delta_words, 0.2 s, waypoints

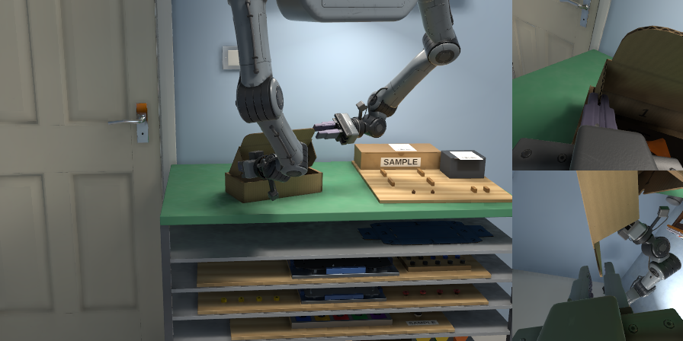R 198 398 1999, -90 0 -43, 34 63 -70, 20. L -40 485 1893, -48 19 86, 86 -7 50, 2. Base. Camera 1442, 0 25 97, 100 0 0

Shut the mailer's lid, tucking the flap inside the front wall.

R left 19 down 1 near 10 tipaway 5 cw 1 tipleft 2 L down 1 tipaway 0 open 1 B500500500
